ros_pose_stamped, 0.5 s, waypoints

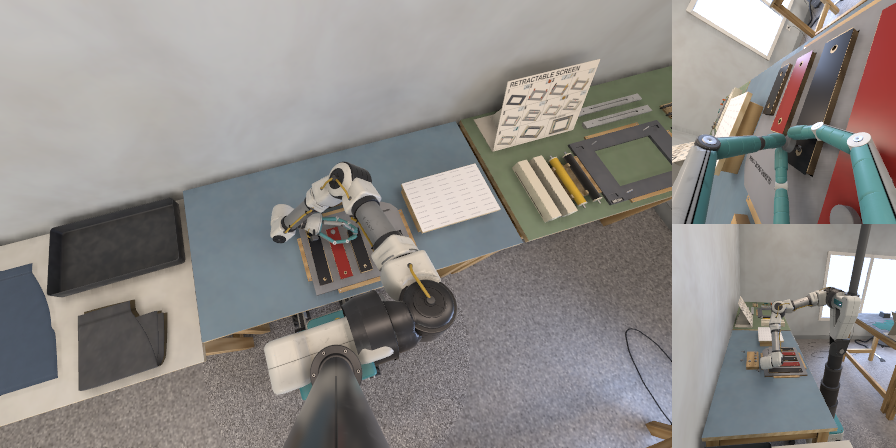R 376 -207 44, -37 -87 -33, 14 30 -94, 8, tips 0 -4 196, 13 4 198, -12 3 198. Base. Camera 31 -21 1133, 34 -11 -93, -30 -95 0
pose: {position: {x: 0.3756, y: -0.2075, z: 0.0435}, orientation: {x: -0.166, y: -0.798, z: 0.569, w: 0.111}}
gripper: {position: 0.0080}
thumb: {thumb_x: 0.0000, thumb_y: -0.0044, thumb_z: 0.1959}
index: {index_x: 0.0133, index_y: 0.0040, index_z: 0.1985}
middle: {middle_x: -0.0124, middle_y: 0.0032, middle_z: 0.1983}
base: {forward: 0.0000, left: 0.0000, turn_left: 0.000}

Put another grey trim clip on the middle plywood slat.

pose: {position: {x: 0.3761, y: -0.2077, z: 0.0463}, orientation: {x: -0.166, y: -0.798, z: 0.569, w: 0.111}}
gripper: {position: 0.0153}
thumb: {thumb_x: 0.0000, thumb_y: -0.0086, thumb_z: 0.1961}
index: {index_x: 0.0175, index_y: 0.0061, index_z: 0.1989}
middle: {middle_x: -0.0162, middle_y: 0.0056, middle_z: 0.1987}
base: {forward: 0.0001, left: 0.0000, turn_left: 0.000}
